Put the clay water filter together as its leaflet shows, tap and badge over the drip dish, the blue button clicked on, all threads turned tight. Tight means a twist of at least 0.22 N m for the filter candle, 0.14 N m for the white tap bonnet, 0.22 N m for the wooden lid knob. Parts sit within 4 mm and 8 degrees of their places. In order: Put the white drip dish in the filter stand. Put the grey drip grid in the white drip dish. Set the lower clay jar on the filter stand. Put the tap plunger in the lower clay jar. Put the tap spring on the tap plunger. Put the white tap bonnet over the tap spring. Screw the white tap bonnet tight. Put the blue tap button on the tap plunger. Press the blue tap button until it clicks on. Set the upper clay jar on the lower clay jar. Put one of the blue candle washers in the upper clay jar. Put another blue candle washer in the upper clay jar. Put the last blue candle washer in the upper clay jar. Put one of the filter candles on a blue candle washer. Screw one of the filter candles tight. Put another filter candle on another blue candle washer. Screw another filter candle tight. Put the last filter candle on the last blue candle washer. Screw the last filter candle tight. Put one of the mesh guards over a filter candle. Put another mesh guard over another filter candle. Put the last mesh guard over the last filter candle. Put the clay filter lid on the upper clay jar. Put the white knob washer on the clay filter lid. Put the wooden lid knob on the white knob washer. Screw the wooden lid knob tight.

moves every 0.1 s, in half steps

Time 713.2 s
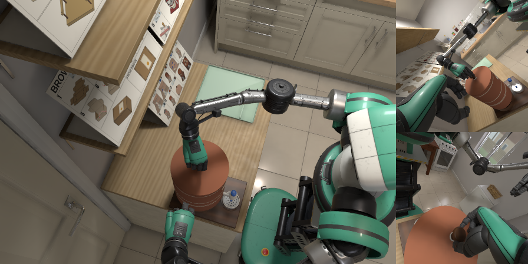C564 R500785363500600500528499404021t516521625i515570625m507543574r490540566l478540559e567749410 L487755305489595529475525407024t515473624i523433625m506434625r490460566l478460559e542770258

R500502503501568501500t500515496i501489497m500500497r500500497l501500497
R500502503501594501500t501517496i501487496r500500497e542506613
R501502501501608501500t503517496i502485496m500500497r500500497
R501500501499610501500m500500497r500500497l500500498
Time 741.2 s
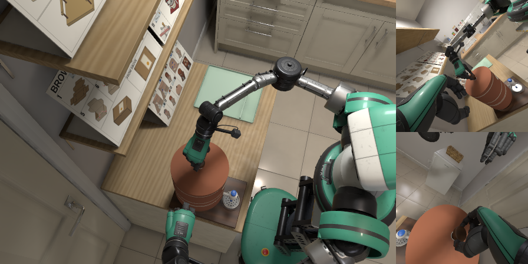C564 R499786363500600500447500415017t515524624i515569625m507543565r491540558l479540553e577750434 L487755305489595529475525407024t515473624i523433625m506434625r490460566l478460559e542770258

R500512503500566500500i504473490m500501498
R500512503500556500500r499501499l500501499e513470513
R500510503501550499500m500501499l500501499e506470503
R500510503501548499500
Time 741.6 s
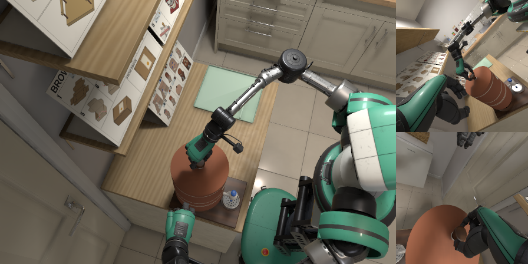C564 R500786363500600499418499443017t515524624i515569625m507544563r490541557l478541552e579744437 L487755305489595529475525407024t515473624i523433625m506434625r490460566l478460559e542771258

R500510503501548499500i504473491r500502499l500501499
R500510503503548500500
R500510503503548500500
R500510503501548499500
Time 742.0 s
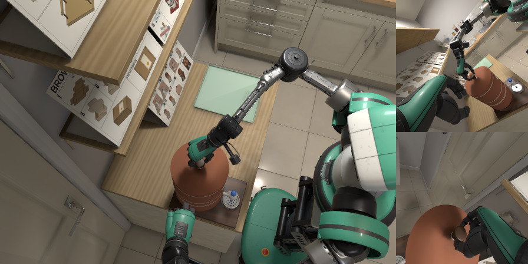C564 R499786363499600499405499469018t515524624i516569625m507545563r490543556l478542551e579740435 L487755305489595529475525407024t515473624i523433625m506434625r490460566l478460559e542770258

R500510503501550499500
R500510503501550499500
R501510504501548499500e486484472
R501510504501548499500
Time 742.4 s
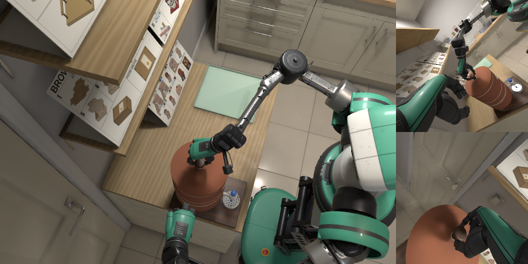C564 R499787363499600499400500506017t514525624i516569625m507545563r490543556l478542551e576737431 L487755305489595529475525407024t515473624i523433625m506434625r490460566l478460559e542770258

R501510504501550499500
R501508504501550499500t507527491
R500508503501540499500
R500508503501528499500
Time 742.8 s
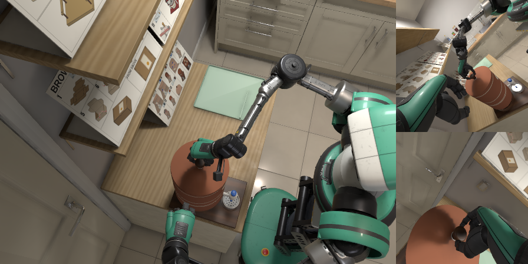C564 R500787363499600499407500537017t512525624i516569625m507545563r490543556l478542551e574736424 L487755305489595529475525407024t515473624i523433625m506434625r490460566l478460559e542770258

R500508503501520499500
R500508503501518499500t511527491
R500508503501518499500
R500508503501518499500
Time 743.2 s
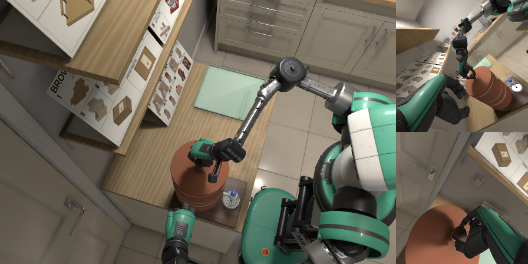C564 R499787363499600499412500548017t512524624i517569625m507545563r490543556l478542551e572736422 L487755305489595529475525407024t515473624i523433625m506434625r490460566l478460559e542770258

R500508503501518499500e494498483
R500508503501518499500e494494480
R501508501501518499500t512528491
R499500501500498500500
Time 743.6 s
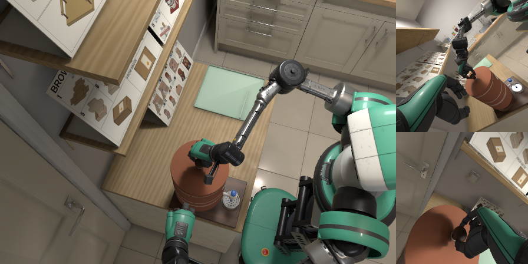C564 R499787363499600500418499557017t512524624i517569625m507545563r490543556l478542551e571734418 L487755305489595529475525407024t515473624i523433625m506434625r490460566l478460559e542770258

hold
Rt513528490
hold
hold
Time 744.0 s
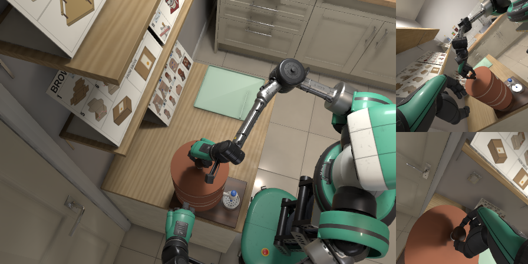C564 R499787363499600499415500553018t515524624i517569625m507545563r490543556l478542551e572735420 L487755306489595529475525407024t515473624i523433625m506434625r490460566l478460559e542770258

hold
hold
R500500500501504499500t508523493i502479493
R501500501501500499500t503509498i500492498
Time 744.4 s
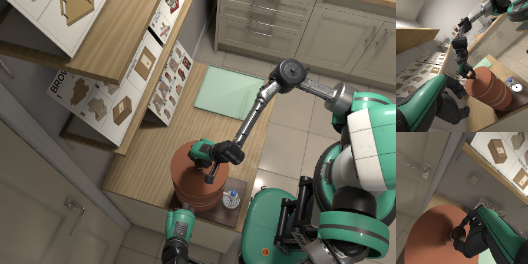C564 R499786363499600500416500554018t516524624i517569625m507545563r490543556l478542551e572734419 L487755306489595529475525407024t515473624i523433625m506434625r490460566l478460559e542770258

R501500501500472497500t499500500i500501500
R500500500499438499500t499499500i500501500
R501500501499412499500t499498500i500501500
R501500501500400500500t499498500i500501500e531520568
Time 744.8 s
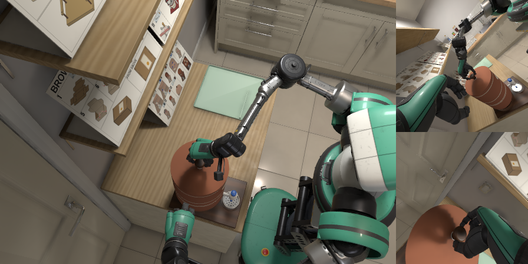C564 R499787363501600500404501529021t516522624i516571625m507545563r490543556l478542551e575737428 L487755305489595529475525407024t515473624i523433625m506434625r490460566l478460559e542770258

R501500501500394500500t499495500i500504500m500500501r500500501l500500501
R501500499497394500500i500505500m500499505r500498504l500498504
R499498499497396500500t500497500i499505500m500499506r500499503l500499503
R499498499497398500500i499501500m500500506r500498506l501499504
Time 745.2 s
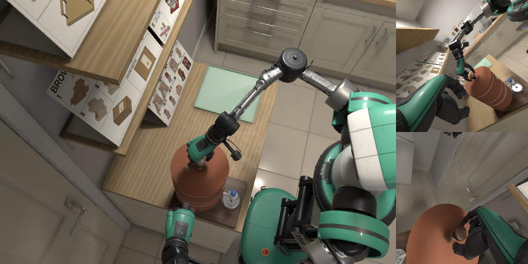C564 R500787363501600501414501449028t515517624i516577625m507544567r490542559l478541554e579744437 L487755306489595529475525407024t515473624i523433625m506434625r490460566l478460559e542770258

R499498499497396500500i499499500m500500506r500500504
R499500499499394499500m500500505r500500504l501498504
R500500500499394499500r500500502
R501498499497394500500t500501500m499500502r500500502l500499503e456508417
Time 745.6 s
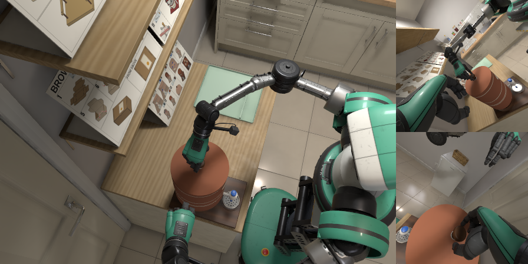C564 R499786363501600501469501405028t515517624i515576625m507544573r490541564l479539558e574752429 L487755306489595529475525407024t515473624i523433625m506434625r490460566l478460559e542770258

R501498499499400501500r500500502
R499496499499412501500m500500501r500500502
R501498499500444500500r500499501
hold
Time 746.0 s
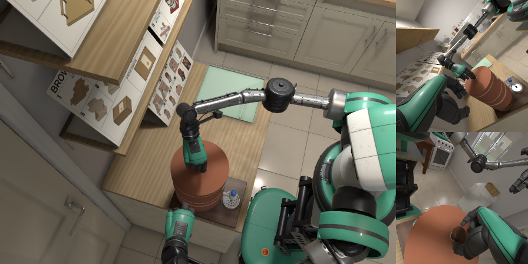C564 R499786363501600499525499403027t515518624i515576625m506544574r490541566l478539559e567750410 L487755306489595529475525407024t515473624i523433625m506434625r490460566l478460559e542770258

hold
R500500506501500501500
hold
hold
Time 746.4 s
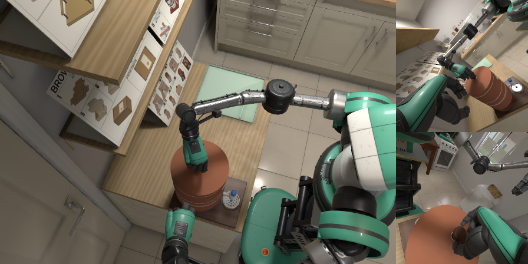C564 R500786363500600500530500404027t515518624i515576625m506544574r490540566l478539559e567750409 L487755306489595529475525407024t515473624i523433625m506434625r490460566l478460559e542770258

hold
hold
hold
Rt500504500i500495500
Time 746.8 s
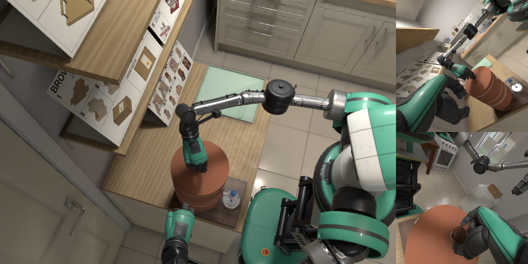C564 R499786363500600500529500404027t515518624i515576625m506544574r490540566l478539559e567750409 L487755305489595529475525407024t515473624i523433625m506434625r490460566l478460559e542770258

hold
Rt500504500
Rt500504500i500496500
Ri500495500
Ri500497500
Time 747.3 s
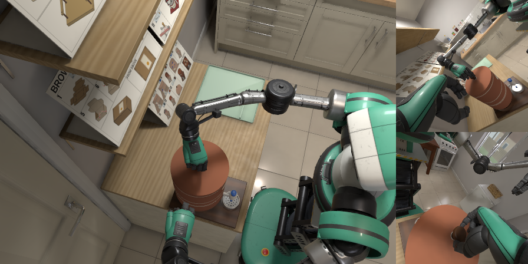C564 R499786363500600500529500404020t515522624i515570626m506544574r490540566l478539559e567750409 L487755305489595529475525407024t515473624i523433625m506434625r490460566l478460559e542770258

Rt501514497i502486497m500500498r500500498l501500498
R500500500t502525493i504476492m500500497r500500497
Rt502528491i504473490m500500497r500500497l501501497
R499500499t502528491i503473490m500500497r500500497
R499500499i503474491m500500497r500500497l501500498
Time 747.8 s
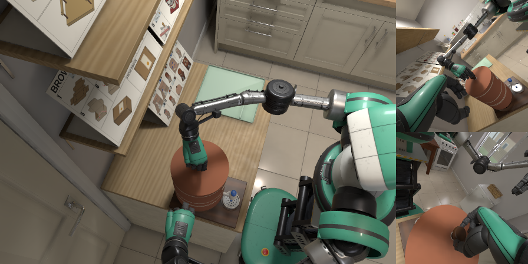C564 R499786363500600500529500404017t515524624i515569625m507544570r490540562l479540556e567750409 L487755306489595529475525407024t515473624i523433625m506434625r490460566l478460559e542770258

R497500497t502527491m500500497r500500497l500500498
R496500499t502525492i504476492m500500497r500500497l500500498
Rt502523493i503478493m500500497l500500498
Rt501521494i502479494m500500497r500501497l500501498
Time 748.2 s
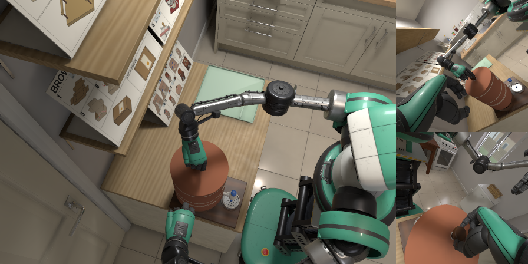C564 R499786363500600500529500404017t516524624i515569625m507544566r490540559l479540554e566750408 L487755306489595529475525407024t515473624i523433625m506434625r490460566l478460559e542770258

Rt502520494i503480494m500500497l500501498
Rt501519495i502481495m500500497l500501498
Ri503482495m500501498r500501499
Rt501518496l500501499
Rm500501499r499501499
Rr499501499
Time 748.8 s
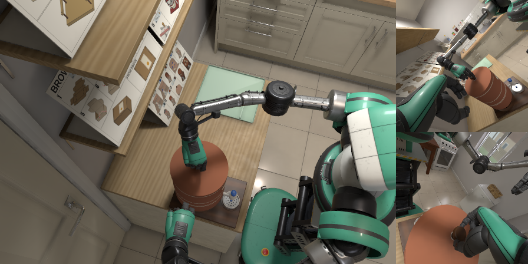C564 R499786363500600500529500404018t515524624i515569625m507545563r490542556l478542551e566750407 L487755305489595529475525407024t515473624i523433625m506434625r490460566l478460559e542770258

Ri502483495r500501499
hold
Rt501510498i501490498
R500498500500498500500t500501500i500499500
Rt500499500i500501500r499500500
Rt500499500i500501500
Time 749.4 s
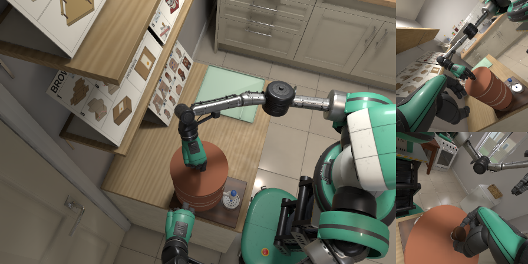C564 R499786363500600500530500405021t515522625i515571626m507545562r490542556l478542551e566749407 L487755306489595529475525407024t515473624i523433625m506434625r490460566l478460559e542770258

R500492500500502500500t500498500i501502500
R500478500t500498500i501502500
R501468501500506500500t500495500i500504500m500499504r500499502l500499501e501478507
R506470503500514500500t500496500m500499506r501498506l501498505
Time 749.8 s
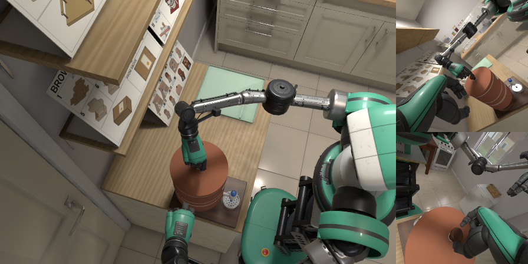C564 R499782363500600500527500404026t515519625i516574626m507544565r490542557l478541552e566747407 L487755305489595529475525407024t515473624i523433625m506434625r490460566l478460559e542770258

R508478506500526500500t500498500m500500506r500500505l500499504
R508488508500534500500m500500506r500499503l501498504
R508492508500538500500m500500505r500500502l501498503
R508494508500538500500m500499504r500500502l501499503
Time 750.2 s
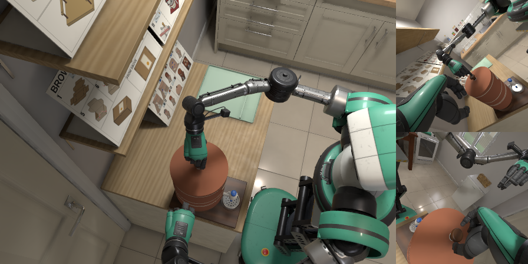C564 R500779364500600501504501400027t515518625i515575626m507544572r490541562l479538557e570747419 L487755306489595529475525407024t515473624i523433625m506434625r490460566l478460559e542770258

R510494507500540500500r500500502
R511494506499540501500m500500502r500500502
R513494507499538501500r500500502l500500501e525492551
R513494510500538500500r500500502l500500501
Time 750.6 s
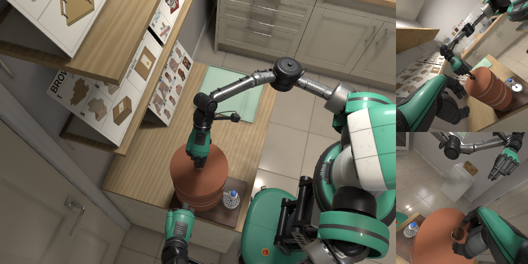C564 R503778366500600500476500403027t515518625i515575626m507544574r490541565l479539559e575747431 L487755305489595529475525407024t515473624i523433625m506434625r490460566l478460559e542770258

R514492511500538500500
R516496513500540500500
R516494513500540500500
R516494513500538500500
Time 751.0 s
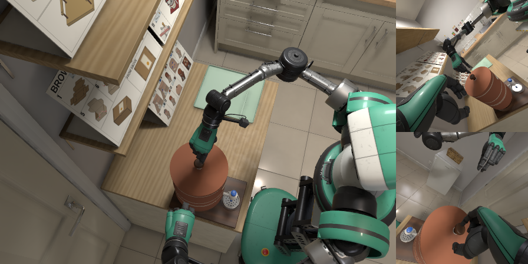C564 R506777368500600500450500413027t515518625i515575626m507544575r490541566l478539559e580745439 L487755306489595529475525407024t515473624i523433625m506434625r490460566l478460559e542770258

R518494513500538500500e528480531
R520494514500540500500e528478528
R520494517500540500500e530476527
R520494517500538500500e530476524
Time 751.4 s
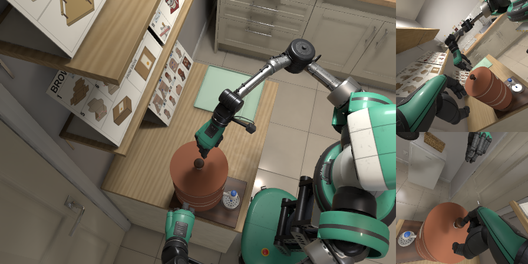C564 R509776371500600500428500430027t515518625i515575626m507544575r490541566l478539559e586741445 L487755305489595529475525407024t515473624i523433625m506434625r490460566l478460559e542770258

R521492518500538500500
R523494517500540500500
R524496518500540500500
R525494520500538500500
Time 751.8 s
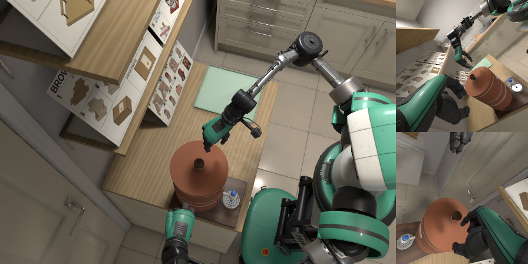C564 R514775375500600500412500452027t515518625i515575626m507544575r490541566l478539559e592737449 L487755306489595529475525407024t515473624i523433625m506434625r490460566l478460559e542770258

R525496520500538500500
R523496517500540500500
R520496514501540499500
R518496513501538499500e507480499
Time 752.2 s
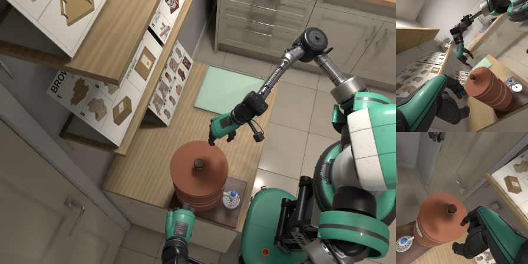C564 R518774378500600500403500475027t515518625i515575626m507544575r490541566l478539559e596734451 L487755306489595529475525407024t515473624i523433625m506434625r490460566l478460559e542770258

R516496513500538500500e506480497
R516496513500540500500e504480496
R517498511500540500500e500480492
R517498511501538499500
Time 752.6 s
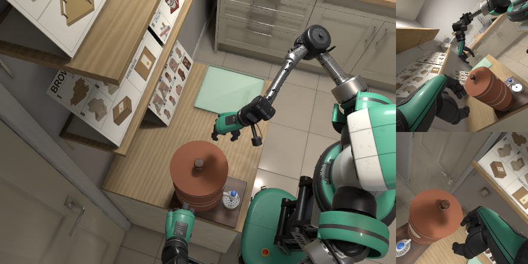C564 R522774381500600500400500506027t515518625i515575626m507544575r490541566l478539559e597730450 L487755306489595529475525407024t515473624i523433625m506434625r490460566l478460559e542770258

R517496511501538499500
R516496513501538499500
R514498511500532500500
R508498506500518500500
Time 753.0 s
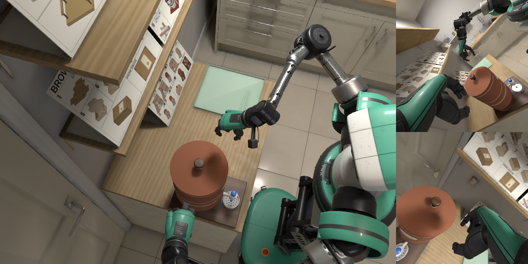C564 R525774383500600500405500530027t515518625i515575626m507544575r490541566l478539559e596727449 L487755305489595529475525407024t515473624i523433625m506434625r490460566l478460559e542770258

hold
hold
hold
hold
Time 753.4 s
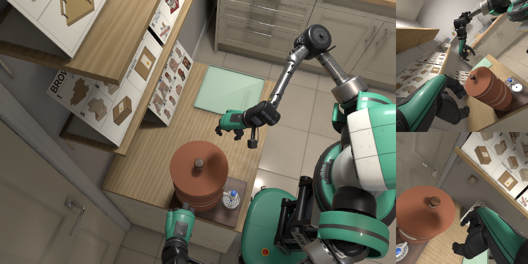C564 R525773383500600500405500531027t515518625i515575626m507544575r490541566l478539559e596727448 L487755306489595529475525407024t515473624i523433625m506434625r490460566l478460559e542770258

R500500500
hold
hold
hold
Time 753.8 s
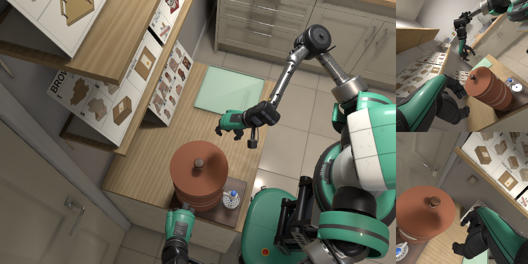C564 R525773383500600500405500530027t515518625i515575626m507544575r490541566l478539559e596727448 L487755306489595529475525407024t515473624i523433625m506434625r490460566l478460559e542770258

done
